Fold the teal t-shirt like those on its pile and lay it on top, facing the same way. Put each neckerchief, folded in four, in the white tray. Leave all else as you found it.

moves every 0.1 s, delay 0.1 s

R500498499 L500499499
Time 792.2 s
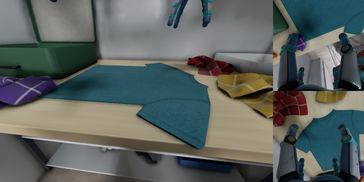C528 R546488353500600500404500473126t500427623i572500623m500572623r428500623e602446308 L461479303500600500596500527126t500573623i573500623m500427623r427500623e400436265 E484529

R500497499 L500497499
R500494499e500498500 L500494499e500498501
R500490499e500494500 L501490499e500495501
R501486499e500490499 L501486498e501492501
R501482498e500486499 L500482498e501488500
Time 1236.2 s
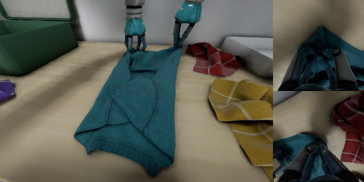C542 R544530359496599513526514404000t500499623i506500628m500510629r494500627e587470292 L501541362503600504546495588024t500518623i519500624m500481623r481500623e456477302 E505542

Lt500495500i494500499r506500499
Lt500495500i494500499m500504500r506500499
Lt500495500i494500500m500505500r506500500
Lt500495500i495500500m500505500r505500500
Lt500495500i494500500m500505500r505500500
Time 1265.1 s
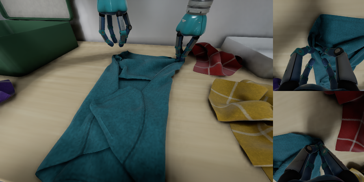C542 R543536340499600507528507404000t500499623i506500628m500510629r494500627e597472289 L486524341503600503584496554032t500523623i522500623m500477623r478500623e420474306 E505542

L504512507499503498500
L503513506499502499500
L503514506
L502515504500501500500
L501515503
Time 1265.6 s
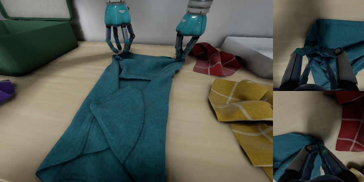C542 R543536340499600507528507404000t500499623i506500628m500510629r494500627e597472289 L488532346505600500586496551032t500523623i522500623m500477623r478500623e425477306 E505542

L500514501
L499513500
L497510500
L497506500
hold
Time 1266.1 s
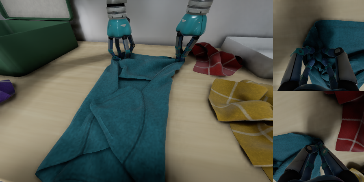C542 R543536340499600507528507404000t500499623i506500628m500510629r494500627e597472289 L488540347505600500586496550032t500523623i522500623m500478623r478500623e426481306 E505542

L499500499
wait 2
Lm500498501
Lt500495500i496500500m500504501r505500500
hold
Lt500495500i496500500m500504500r505500500
Lt500495500i495500500m500505500r506500500
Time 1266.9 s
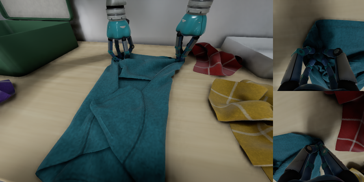C542 R543536340499600507528507404000t500499623i506500628m500510629r494500627e597472289 L488541347505600500586496550025t500519623i520500623m500481623r481500623e426482306 E505542

Lt500495500i495500500m500505500r505500500
Lt500495500i495500500m500505500r506500500
Lt500495500i495500500m500505500r506500500
Lt500495500i495500500m500505500r506500500
Lt500495500i494500500m500505500r506500500
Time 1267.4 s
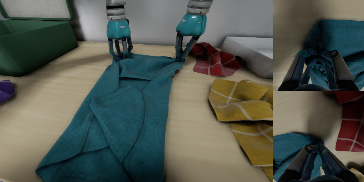C542 R543536340499600507528507404000t500499623i506500628m500510629r494500627e597472289 L488541347505600500586496550012t500512623i514500623m500486623r488500624e426482306 E505542

Lt500494500i494500500m500506500r507500499
Lt500493499i493500499m500507499r509500499
Lt500492498i491500498m500502498r510500500
Lt500495498i492500498m500504498r507500498
Lt500486491i480500488m500519489r521500486
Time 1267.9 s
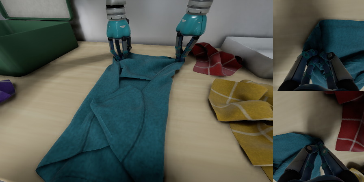C542 R543536340499600507528507404000t500499623i506500628m500510629r494500627e597472289 L488540347505600500586496550006t500509625i512500626m500489625r490500627e426481306 E505542

Lt500476483i467500474m500533477r534500471
Lt500470475i459500460m500540464r541500457
Li460500462r540500459
Lt500472477m500538465r539500460
hold
Li460500463
hold
L499501499
hold
hold
hold
hold
hold
hold
L499501499
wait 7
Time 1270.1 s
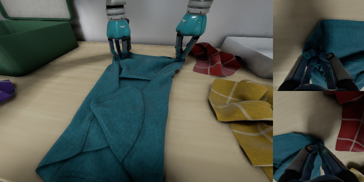C542 R543536340499600507528507404000t500499623i506500628m500510629r494500627e597472289 L488540347505600500586495550000t500504623i510500624m500491623r494500625e426482306 E505542

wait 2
L499499499
L498496500
L498492500
L498488500
L498485501
L497484501
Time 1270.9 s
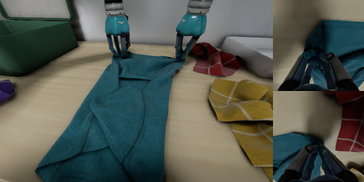C542 R543536340499600507528507404000t500499623i506500628m500510629r494500627e597472289 L487537347505600500586496550000t500504623i510500624m500491623r494500625e425480306 E505542

L497485500
L498487500
L499489500
L499492500
L499495499
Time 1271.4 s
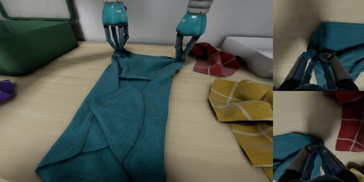C542 R543536340499600507528507404000t500499623i506500628m500510629r494500627e597472289 L486531348505600500586496550000t500504623i510500624m500491623r494500625e424477306 E505542

hold
hold
hold
R500497499 L498496501501499500500
R500495500 L496493503501498500500
R499493501 L494490505500497500500
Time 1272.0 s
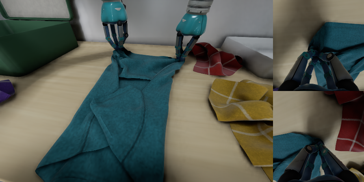C542 R543536340499600507528507404000t500499623i506500628m500510629r494500627e597471289 L485529349505600501586495551000t500504623i510500624m500491623r494500625e423476306 E505542

R499492502500500501500 L492489507500496500500
R499491502 L491488508501495500500
R499491502 L490488509501494500500
R498491503 L489491509500494500500
R498491504500500501500 L488494509500494500500
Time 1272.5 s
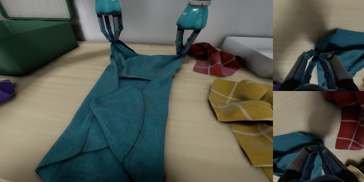C542 R542532342498600507528507404000t500499623i506500628m500510629r494500627e596470289 L480524353505600502581495558000t500504623i510500624m500491623r494500625e422473306 E505542

R499492504 L488497510500494500500
R499492504 L488498510500494500500
R498492505500500501500 L487500510500493500500
R497493505 L487501510500492500500
R498494505 L488502509500493500500
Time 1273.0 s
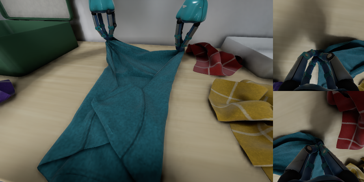C542 R541528345497600507528508404000t500499623i506500628m500510629r494500627e595468290 L473524359505600501573495568000t500504623i510500624m500492623r494500625e420472306 E505542

R498494505501500501500 L489503508500494500500
R498495503 L491503507500495500500
R499497502 L494502505500497500500
L497500502
hold
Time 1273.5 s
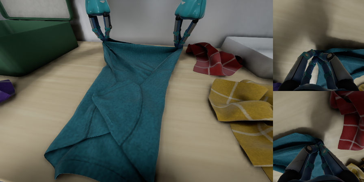C542 R541527347496600508528509404000t500499623i506500628m500510629r494500627e593468290 L469526364505600501567496574000t500504623i510500624m500492623r494500625e420473306 E505542

R499498499
hold
hold
hold
R500501500 L500501500501499500500
R500504502 L500504502
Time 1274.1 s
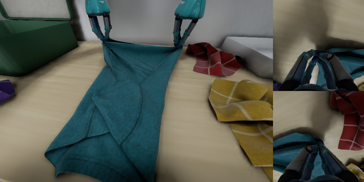C542 R540527347496600508528509404000t500499623i506500628m500510629r494500627e593468290 L469526364505600502567495574000t500504623i510500624m500492623r494500625e420473306 E505542

R501508503 L500508503500498500500
R501510504 L501511504
R501513504 L501514503500498500500
R500514503 L501515503
R500513502 L500514502
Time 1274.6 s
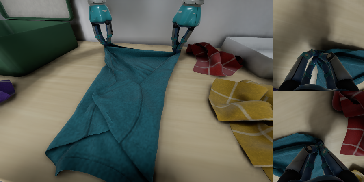C542 R541533350496600508528509404000t500499623i506500628m500510629r494500627e591471291 L469533366505600502564495576000t500504623i510500624m500492623r494500625e423475306 E505542

R501511502 L501512501
R500509501 L500509500
R500506500 L500506499
R500502499 L500503499
hold
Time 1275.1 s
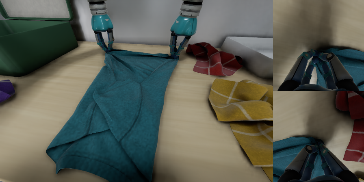C542 R541539351496600508528509404000t500499623i506500628m500510629r494500627e589474291 L469539366505600502564495577000t500504623i510500624m500492623r494500625e425478306 E505542

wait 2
Rt500524479i454500460m500450458r540500463
Rt500509491i472500479m500467477r523500482
Rt500489499i497500492m500492491r498500494
Rt500482501i515500496m500512494r482500498
Rt500482502i521500497m500514494r483500497
Rt500486502i519500496m500516494r484500497
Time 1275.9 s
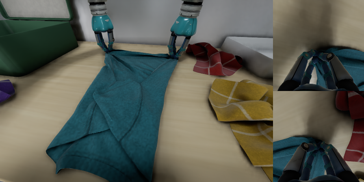C542 R541539351496600508528509404005t500492621i508500624m500511626r489500624e589474291 L469539366505600502564495576000t500504623i510500624m500492623r494500625e425479306 E505542

Ri509500499m500508499r494500499
Ri501500500m500502501r499500501
Ri498500501
Rm500498501r502500501
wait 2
R500495500t500499501r499500500
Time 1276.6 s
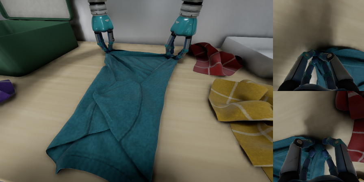C542 R541539351496600508528509404031t500478623i522500623m500522623r478500623e589474291 L469539366505600502564495576000t500504623i510500624m500492623r494500625e425479306 E505542

R500490500i500500501r499500500
R501484499t500499500m500501500
R501481499t500498500i502500500m500503500r498500500
R502479498500498500500i502500500
R503478497500496499500
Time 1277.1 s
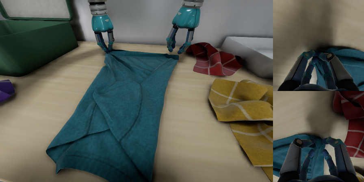C542 R541532351496600508528509405034t500476623i523500623m500524623r477500623e590471291 L469539366505600502564495576000t500504623i510500624m500492623r494500625e425479306 E505542

R504480494501495499500
R505483491501495499500
R505486491500495499500
R504490492500496499500
hold
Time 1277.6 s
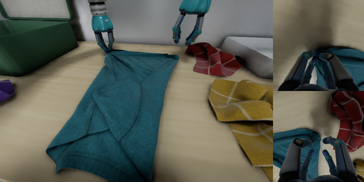C542 R544523347497600508537509408036t500476623i524500623m500525623r476500623e594466290 L469539366505600502564495576000t500504623i510500624m500492623r494500625e425479306 E505542

hold
R500498499
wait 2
R500499499
L501497500
L502494500501499500500
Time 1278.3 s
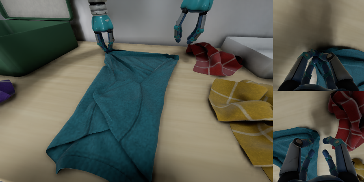C542 R544523347497600508538509408036t500476623i524500623m500525623r476500623e595465289 L469539366505600502564495577000t500504623i510500624m500492623r494500625e425479306 E505542

L503491500502500500500
L504488501503500500500
L506486501504500500500
L507485501504500500500
L508485501505500501500
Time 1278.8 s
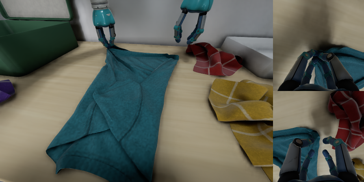C542 R544523347497600508538509408036t500476623i524500623m500525623r476500623e595465289 L472534367505600507564491576000t500504623i510500624m500492623r494500625e425476306 E505542

L510485501506501503500
L512486501506501504500
L514488500506501505500
L515490499506502506500
L516492499506502508500
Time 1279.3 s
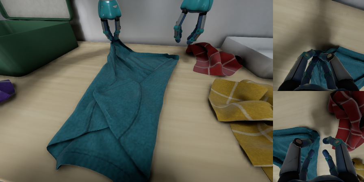C542 R544523347497600508538509408036t500476623i524500623m500525623r476500623e595465289 L478527368499598518566487574000t500504623i510500624m500492623r494500625e427472307 E505542

L516494499506502509500
L517495499507502510500
L517496498506503510500
L517498497504503509500
L516501497502503507500
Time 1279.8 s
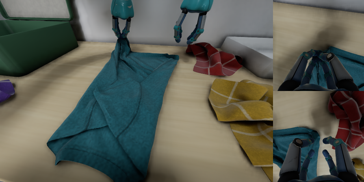C542 R544523347497600508538509408036t500476623i524500623m500525623r476500623e595465289 L487525368483594529572492569000t500504623i510500625m500492623r495500625e438469307 E505542

L516503498500503506500
L515504498500503505500
L514505497501503504500
L510505497501502504500
L507504498500501503500
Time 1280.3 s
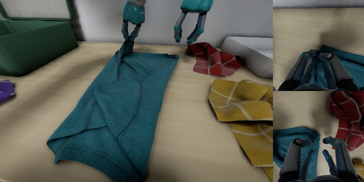C542 R544523347497600508538509408036t500476623i524500623m500525623r476500623e595465289 L495528367475592531576498565000t500504623i510500625m500492623r495500625e451470304 E505542

L505502499500501502500
hold
L501499499
hold
hold
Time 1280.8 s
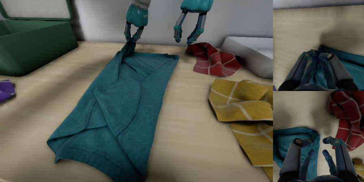C542 R544523347497600508538509408036t500476623i524500623m500525623r476500623e596465289 L497529367473591531576500564000t500504623i510500625m500492623r495500625e456471303 E505542

R501498499 L503499498
R502498499 L506499498500501499500
R503499499 L509499497501502499500
R504499500 L512500497501502498500
R505498500 L514502496501502498500
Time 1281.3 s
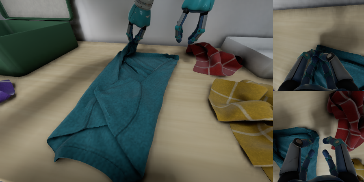C542 R545523347497600508538509408036t500476623i524500623m500525623r476500623e596465289 L500530366475591533578499563000t500504623i510500625m500492623r495500624e458471302 E505542

R506498499 L514503496502503498500
R506499499 L513505496502503499500
R505499500 L512507496501503499500
R505498500 L512508496501503498500
R505498500 L509507496501503498500
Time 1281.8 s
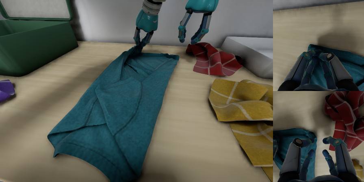C542 R548523347497600508538509408036t500476623i524500623m500525623r476500623e598465288 L507533365480591535581495559000t500504623i510500625m500492623r495500624e462473301 E505542

R504498499 L507506496
L505505497501502500500
R501499499
hold
L500498500
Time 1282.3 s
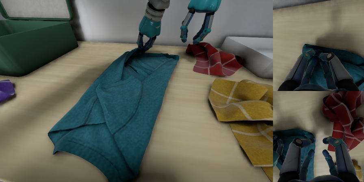C542 R550523347497600508538509408036t500476623i524500623m500525623r476500623e599465288 L510536363482591537582493556000t500504623i510500625m500492623r495500624e463475300 E505542

R500498499
hold
hold
hold
L501501498
L503504497
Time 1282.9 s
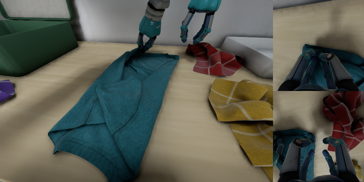C542 R550523347497600508538509408036t500476623i524500623m500525623r476500623e599465288 L510536363482591537582493556000t500504623i510500625m500492623r495500624e463475300 E505542

L503503497
L501500498
hold
hold
hold
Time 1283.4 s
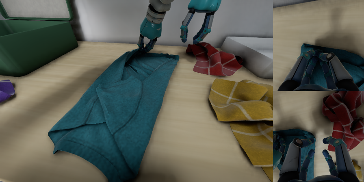C542 R550523347497600508538509408036t500476623i524500623m500525623r476500623e599465288 L511538363482591537582493556000t500504623i510500625m500492623r495500624e464476299 E505542

Lt500476480i462500466m500535469r536500465
Lt500489490i476500482m500521484r521500482
Lt500507498i499500495m500499497r497500495
Lt500515501i509500499m500489500r486500499
Lt500517502i510500499m500488500r485500499
Lt500514502i510500500m500489501r487500501
Lt500504501i504500501m500495501r495500501
Lt500499501m500499501
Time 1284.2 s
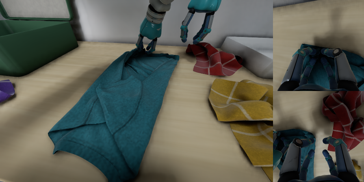C542 R550523347497600508538509408036t500476623i524500623m500525623r476500623e599465288 L511538363482591537582493556026t500521623i519500623m500481622r481500622e464476299 E505542

Lt500497500
Li499500500
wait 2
R499498498500499500500t500501500i499500500m500499500r501500500 L500492499499500499500t500501500i501500500m500499500r499500500
R498498497t500502500i498500500m500498500r502500500 L501486498499500498500
R496497497500498500500t500504498i495500498m500495498r506500498 L501480497499500497500
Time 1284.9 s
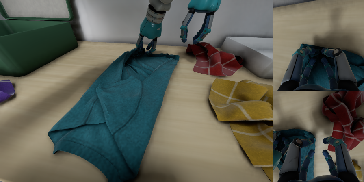C542 R549523347497600508539509408036t500476623i524500623m500525623r476500623e599465288 L511537363483591537582493556026t500520623i520500623m500480623r480500623e464476299 E505542

R495497497500497500500t500501500i499500500m500498500r501500500 L499477496499500497500t500504500i504500500m500496500r496500500
R493498496500497499500 L495477495497501496500t500506500i506500500m500494500r494500500
R492498497500497499500m500501501 L491479495495501494500
R492498498 L482480496494501493500e466496510
R493499498500498500500 L473483496494501493500
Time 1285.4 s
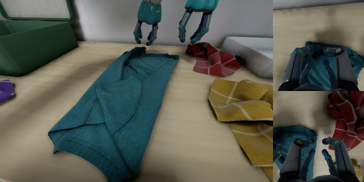C542 R546522346497600508543508410032t500477623i522500623m500522623r478500623e598465289 L510526361490594532582489556037t500525623i525500623m500475623r475500623e454470304 E505542

R492499498500498500500 L467487496494501493500
R491499498500498499500 L466489497493501493500t500502500i502500500m500498500r498500500
R491499498500498499500 L467493497493500495500
R492499499500498500500 L470496497495500496500t500502500
R492500499500498500500 L471499498496500497500
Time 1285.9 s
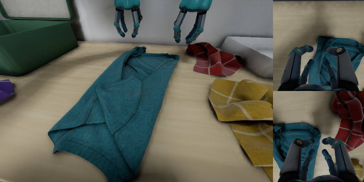C542 R542522345498600508546508412032t500477623i522500623m500523623r478500623e595465290 L493520359503598521582486556042t500528623i528500624m500472623r472500623e432469307 E505542

R491500500500498499500 L471499498496500498500
R491500500500498499500 L472499498496500499500
R492500500500498500500 L475498499497500499500
R494499500 L481498499497501499500
R496499500500499500500 L486498499
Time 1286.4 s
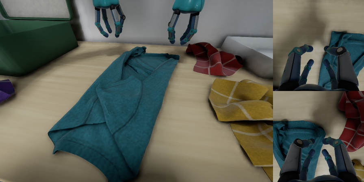C542 R537523345499600507550507414032t500477623i522500623m500523623r478500623e590465291 L478520359506599514581487557043t500529623i528500624m500472623r472500623e418470306 E505542

R497499499
L498499499
hold
hold
R501501502t500498500i502500500m500502500r498500500
R502504504500501501500
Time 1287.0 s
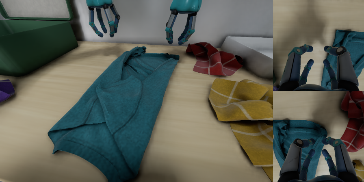C542 R536523345499600507551507414032t500477623i522500623m500523623r478500623e589465291 L474520359507599512582487556043t500529623i528500624m500472623r472500623e415470306 E505542

R502508506500501503500i502500500r498500500
R503510508499501504500
R503513508499502504500
R502515507499502504500
R501516505500501503500
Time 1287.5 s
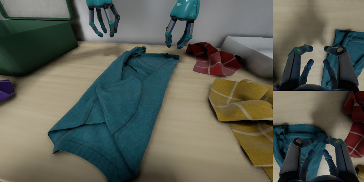C542 R537529349494600506548508413036t500475623i525500623m500525623r475500623e588469292 L474520359507599512582487557043t500529623i528500624m500472623r472500623e415470306 E505542

R501517503
R501516502
R500514500500500500500
R500510499
R500506499
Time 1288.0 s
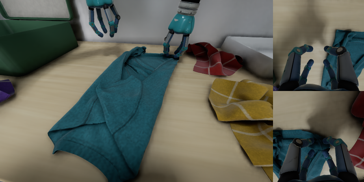C542 R538538351491599505547509412036t500475623i525500623m500525623r475500623e587475291 L474520359507599512582487556043t500529623i528500624m500472623r472500623e415470306 E505542

R500503499
hold
hold
hold
Rt500506500i495500500m500495500r505500500
hold
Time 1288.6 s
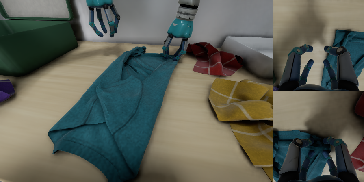C542 R538541351491599505547509412035t500476623i525500623m500524623r475500623e586476291 L474520359507599512582487556043t500529623i528500624m500472623r472500623e415470306 E505542

Rt500506500i495500500r506500500
Rt500506500i495500500m500495500r506500500
Rt500506500i495500500m500495500r506500500
Rt500506500i494500500m500495500r506500500
Rt500506500i494500500m500495500r506500500
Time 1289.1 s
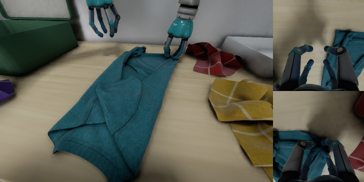C542 R538541351491599505547509412018t500486624i518500624m500517623r484500624e586476291 L474520359507599512582487557043t500529623i528500624m500472623r472500623e415470306 E505542

Rt500506500i494500500m500495500r506500500
Rt500506500i494500500m500495500r506500500
Rt500506499i493500499m500494499r507500499
Rt500507499i492500499m500494500r508500499
Rt500508499i491500499m500494500r509500499
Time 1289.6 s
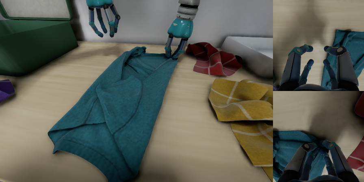C542 R538540351491599505547509412007t500492625i512500625m500512624r489500625e586476291 L474520359507599512582487556043t500529623i528500624m500472623r472500623e415470306 E505542

Rt500503498i492500498m500493499r504500498
Ri496500497m500490499
Rm500489500
Rt500517491i477500487m500480487r523500487
Rt500527483i464500474m500468472r536500474
